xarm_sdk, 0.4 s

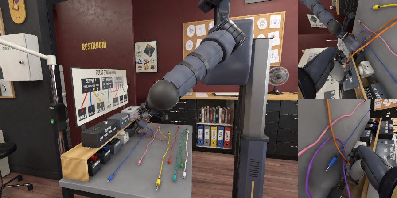R 556 -139 23, 62 -17 -76, 5 98 -18, 2, tips 17 35 106, 20 59 109, 7 45 62, -10 43 55, -22 42 51. L 494 3 162, 73 -7 -68, 2 100 -9, 3, tips 17 -34 106, 18 -59 108, 6 -45 62, -10 -43 56, -22 -41 51. Base. Camera 194 898 435, 25 -96 -16, -97 -25 -3
right.set_servo_cartesian([556.1, -139.1, 22.5, -166.6, 38.5, -174.5])
right.set_gripper_position(18)
right.move_thumb(16.8, 34.9, 106.1)
right.move_index(19.6, 58.6, 109.2)
right.move_middle(6.5, 45.2, 62.4)
right.move_ring(-9.9, 43.3, 55.4)
right.move_little(-22.4, 42.1, 50.6)
left.set_servo_cartesian([494.5, 3.3, 161.8, -172.8, 46.7, -175.7])
left.set_gripper_position(26)
left.move_thumb(16.6, -34.0, 105.9)
left.move_index(18.2, -58.6, 108.3)
left.move_middle(6.1, -45.3, 62.2)
left.move_ring(-9.7, -42.7, 55.6)
left.move_little(-21.7, -41.5, 50.7)
base.move(0.0, 0.0, 0.0)

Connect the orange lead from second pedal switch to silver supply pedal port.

right.set_servo_cartesian([565.5, -139.4, 23.2, -179.3, 39.0, -182.8])
right.set_gripper_position(1)
right.move_thumb(21.1, 56.6, 92.1)
right.move_index(23.5, 35.7, 92.1)
right.move_middle(6.5, 45.2, 62.7)
right.move_ring(-9.9, 43.4, 55.9)
right.move_little(-22.1, 42.2, 49.8)
left.set_servo_cartesian([495.6, 3.0, 161.1, -172.8, 46.7, -175.8])
left.set_gripper_position(0)
left.move_thumb(16.8, -38.0, 103.9)
left.move_index(19.1, -52.5, 105.3)
left.move_middle(6.1, -44.6, 62.4)
left.move_ring(-9.8, -42.9, 55.4)
left.move_little(-21.2, -41.0, 51.1)
base.move(0.1, 0.0, 0.0)
